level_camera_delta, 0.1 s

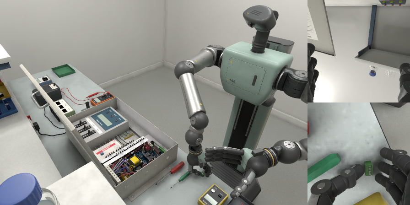R 214 860 633, 20 98 -6, 95 -18 24, 20, tips 0 0 140, 23 40 147, 0 37 147, -23 33 147. L 205 541 400, -96 8 -28, 28 0 -96, 126, tips 0 76 145, 23 -74 147, 0 -74 147, -23 -74 147. Camera 874, 0 57 82, 100 1 0

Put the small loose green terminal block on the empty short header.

R502508501500500500502t500499501i500500500m500500500r500499500 L500499501t500499500i500500500m500500500r500500500
